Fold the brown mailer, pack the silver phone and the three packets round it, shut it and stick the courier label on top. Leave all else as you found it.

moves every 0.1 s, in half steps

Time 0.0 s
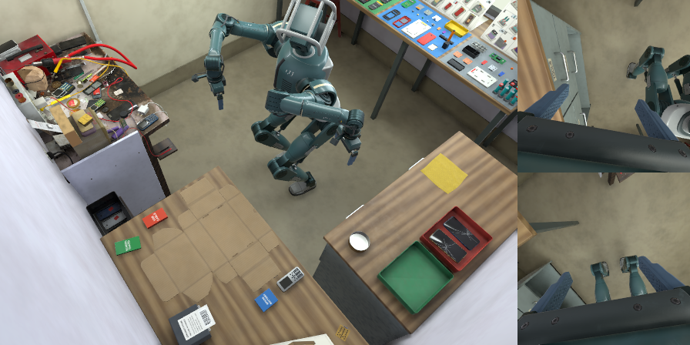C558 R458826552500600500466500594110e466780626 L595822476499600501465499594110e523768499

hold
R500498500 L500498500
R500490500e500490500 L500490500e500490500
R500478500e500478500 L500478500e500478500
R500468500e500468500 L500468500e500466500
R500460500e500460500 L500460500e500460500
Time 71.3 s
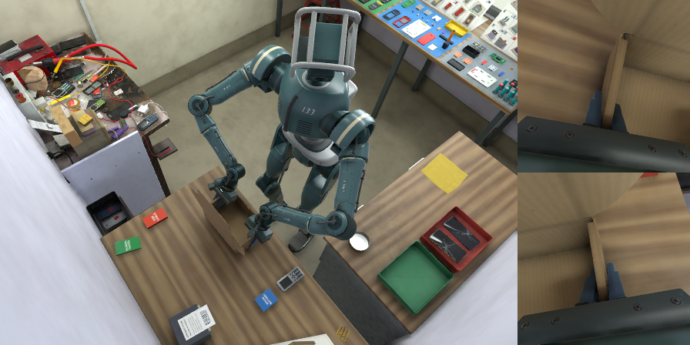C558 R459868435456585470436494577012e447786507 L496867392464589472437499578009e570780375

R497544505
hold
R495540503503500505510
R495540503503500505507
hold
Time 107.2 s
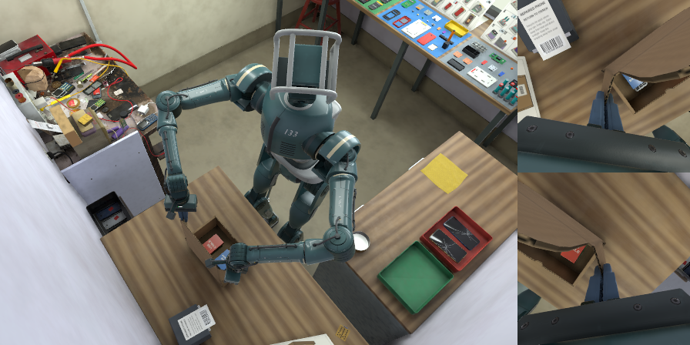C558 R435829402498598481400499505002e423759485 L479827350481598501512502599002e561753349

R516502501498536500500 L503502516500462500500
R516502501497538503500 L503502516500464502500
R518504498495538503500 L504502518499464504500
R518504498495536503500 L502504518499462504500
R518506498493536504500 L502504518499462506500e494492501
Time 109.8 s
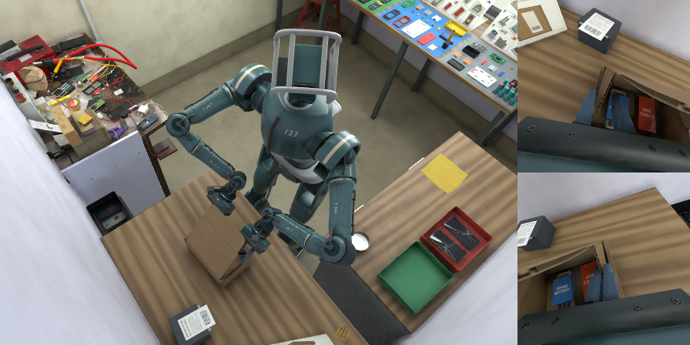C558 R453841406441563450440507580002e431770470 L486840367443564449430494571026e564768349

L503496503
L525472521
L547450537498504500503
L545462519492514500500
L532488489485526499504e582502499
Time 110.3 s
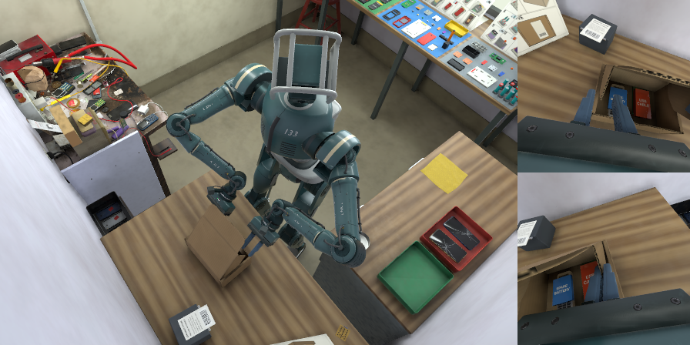C558 R453841406441563450440507580002e431770470 L493833372441563450433496574029e571766349

L527500474483532497500e606514506
L527502472481534498503e603508513
L527500472481534498500e600496518
L525500472481534498505e593494523
L522500477481532498500e579498526
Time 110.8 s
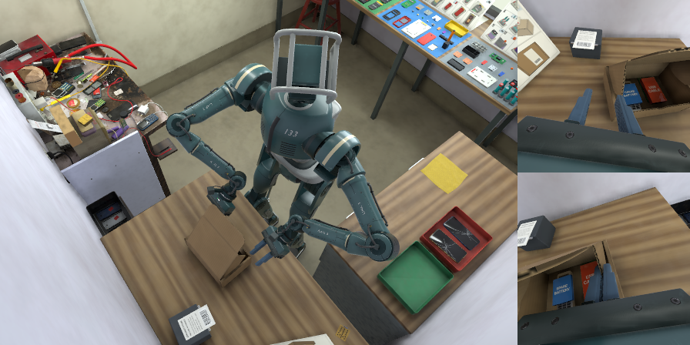C558 R453841406441563450440507580002e431770470 L501833364427556461463514592039e597767353

L514500481483532497508
L505500487483534497500
L496498491482534500508
L492498493482532500500
L492498493483532497509
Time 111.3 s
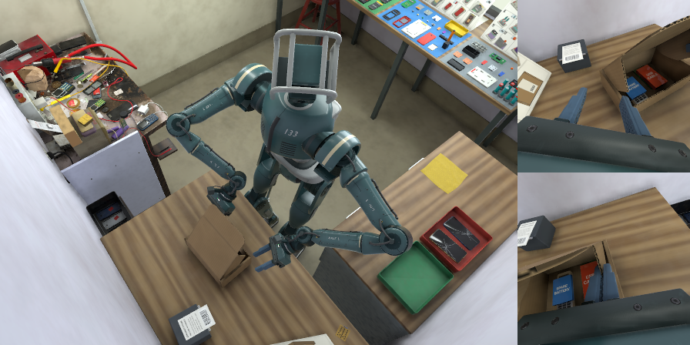C558 R453841406441563450440507580002e431770470 L501832362419552475489529595055e608765357

L492498493483532497500
L494496493481532498508
L495498495481534498500
L493498495483534497508
L492498493483532497500
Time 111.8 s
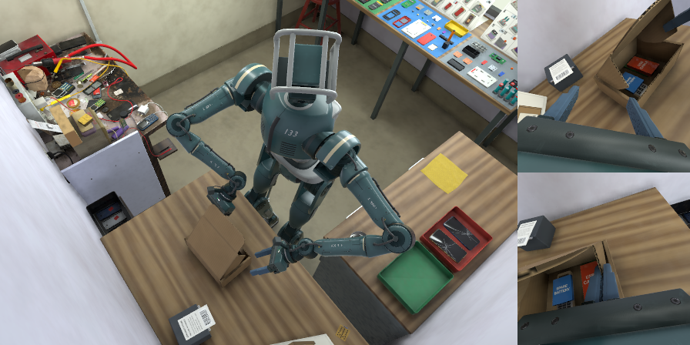C558 R453841406441563450440507580002e431770470 L500832360415552494522547586079e610763358

L491498496483532497506
L484500503481532498500
L478504511481532498505
L474506514483532497500
L475508516483534497505
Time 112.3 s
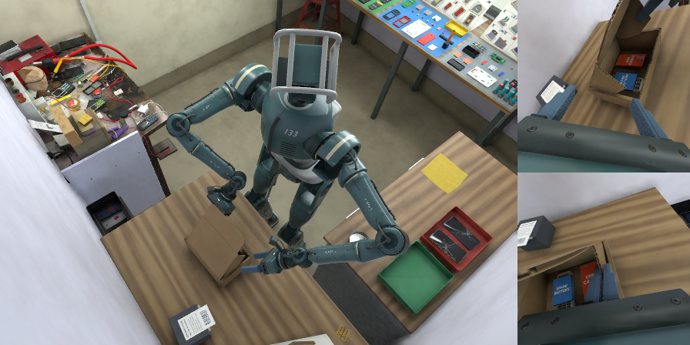C558 R453841406441563450440507580002e431770470 L494832362417554511547559565094e604761355

L475506516481534498500
L474508514483530497500
L466518511490518500500
L460528513
L455532512500500500500
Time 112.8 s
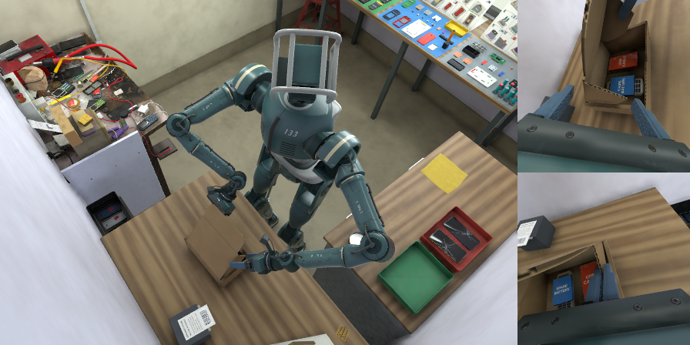C558 R453841406441563450440507580002e431770470 L485837366420557520558564550095e592762351

L457530511
L473520508
L492506502
hold
L502500500500500500460
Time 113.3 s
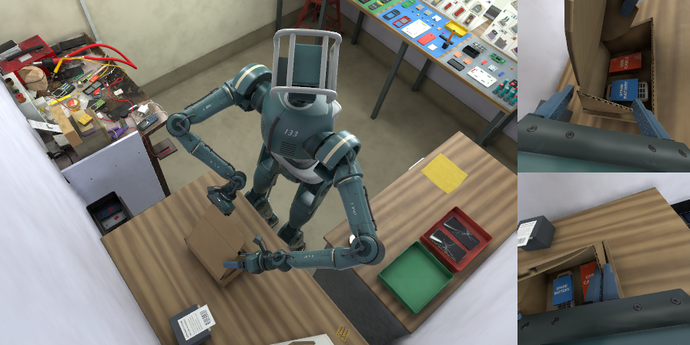C558 R453841406441563450440507580002e431770470 L481840367420557520558564550095e586766350

L500500500500500500460
L500500500500500500460
L500500500500500500460
L500500500500500500460
L500500500500500500490
L500500500500500500490
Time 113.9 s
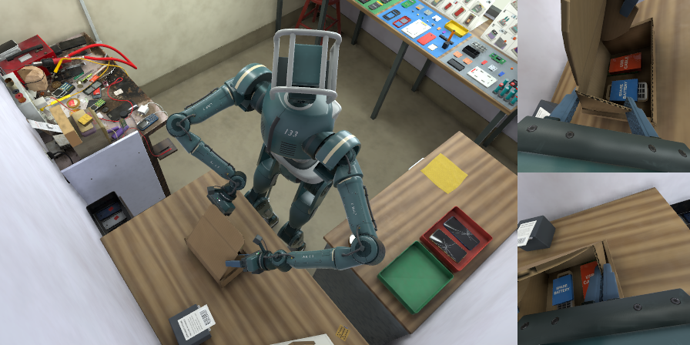C558 R453841406441563451440506580002e431770470 L481841367420557520558564550070e586766350

L500500500500500500490
hold
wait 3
R498504500502500500524
hold
hold
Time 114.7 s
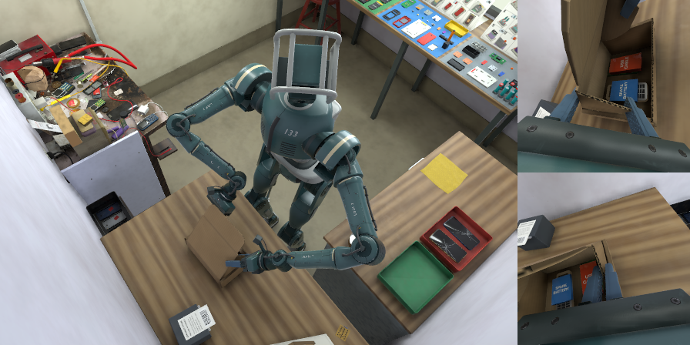C558 R453841406441564451440506580012e431770470 L481841367420556520558564550070e586766350

hold
L500500500
hold
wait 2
R515484511
R540458532
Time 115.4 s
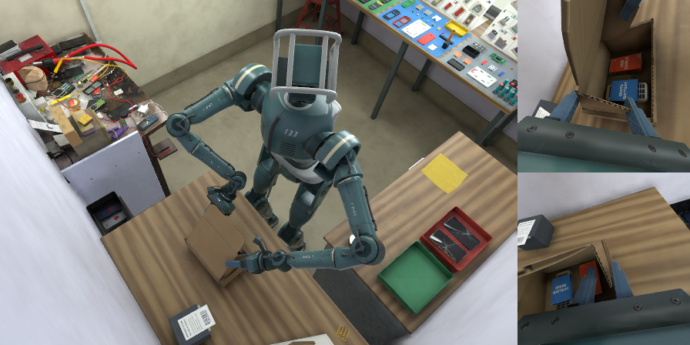C558 R454840407441564451440506580026e431770470 L481840367420556520558564550070e586766350

R533452548506492501500
R495470552515480501500e474454540
R464486551521472502503e463442565
R456490550523470503500e463440577
R460484541521468504504e473438575
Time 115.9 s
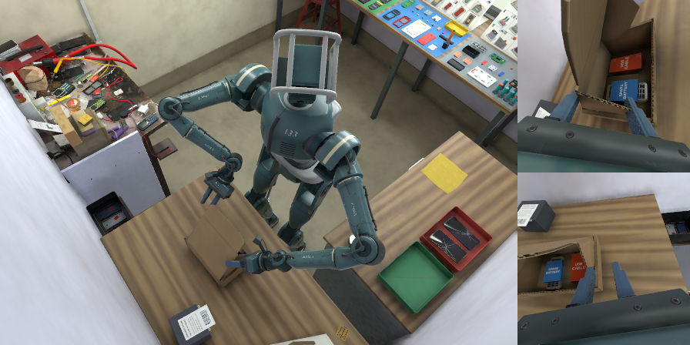C558 R452832420449570450426495567029e424758483 L481840367420556520558564550070e586766350

R466472522521468502500
R472462502523468501506
R474452485523468503500
R477446476523470503505
R478442474523470501500
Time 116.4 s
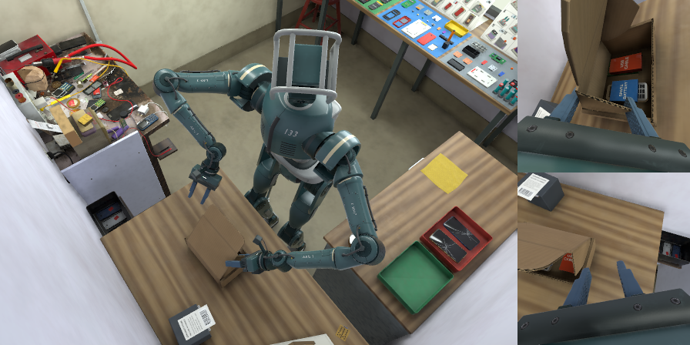C558 R444821420462579451410481540044e423739495 L481840367420556520558564550070e586766350

R480442474521468502506
R480442474521468502500
R491454469521468504505
R514476462521466504500
R528490457523466503505
